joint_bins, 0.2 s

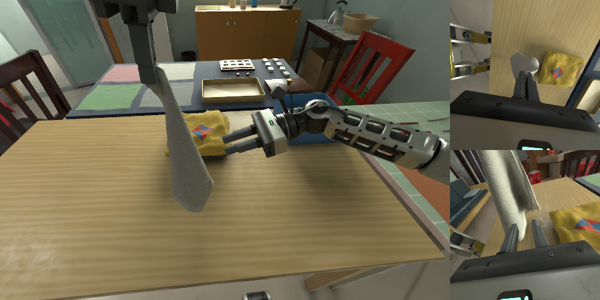R joints 57 51 -69 100 -41 49 -78, 428 -49 935, -5 96 -27, 100 5 0, 29. L joints 123 21 -91 90 119 -108 -20, 393 76 1123, 0 13 -99, 100 -2 0, 3. Torso joints 359. Base. Head -6 46. Camera 120 -8 1233, 69 -7 -72, -10 -99 0

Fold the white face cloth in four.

131 120 127 121 126 129 130 66 128 128 128 128 128 128 128 0 128 128 128 128 128 128
